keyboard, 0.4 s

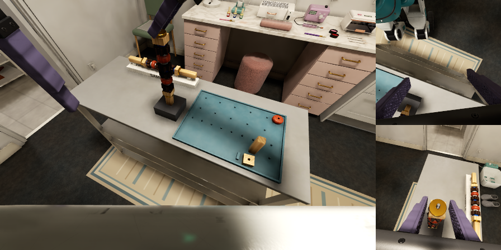R -82 164 444, -63 74 24, 35 0 94, 49. L -269 173 159, 0 100 0, -99 0 -10, 128. Camera 1258, 0 82 57, 100 0 0

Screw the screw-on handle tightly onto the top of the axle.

R> d13 r1 s5
